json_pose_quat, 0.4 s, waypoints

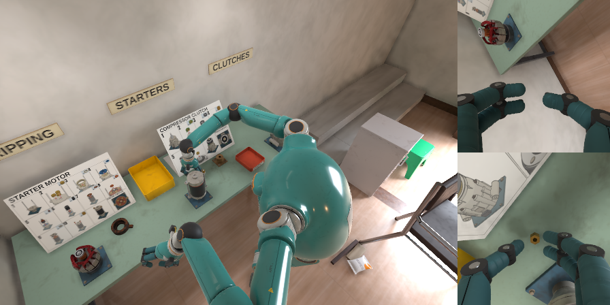R 551 -90 34, 0 0 -100, -97 -23 0, 25, tips 0 -22 146, 12 20 147, -12 20 147. L 425 432 242, 54 27 -79, -76 -25 -60, 20, tips 0 19 130, 12 -18 131, -12 -18 131. Base. Camera 100 606 1087, 22 -65 -73, -95 -32 0
{"right": {"position": [0.551, -0.090, 0.034], "rotation": [0.002, 0.784, -0.621, -0.001], "gripper": 0.025, "thumb": [0.000, -0.022, 0.146], "index": [0.012, 0.020, 0.147], "middle": [-0.012, 0.020, 0.147]}, "left": {"position": [0.425, 0.432, 0.242], "rotation": [0.282, -0.776, 0.542, -0.153], "gripper": 0.020, "thumb": [0.000, 0.019, 0.130], "index": [0.012, -0.018, 0.131], "middle": [-0.012, -0.018, 0.131]}, "base": [0.000, 0.000, 0.000]}

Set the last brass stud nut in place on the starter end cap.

{"right": {"position": [0.551, -0.090, 0.014], "rotation": [0.003, 0.787, -0.617, -0.002], "index": [0.012, 0.021, 0.147]}, "left": {"rotation": [0.280, -0.777, 0.541, -0.156], "index": [0.012, -0.019, 0.131]}}
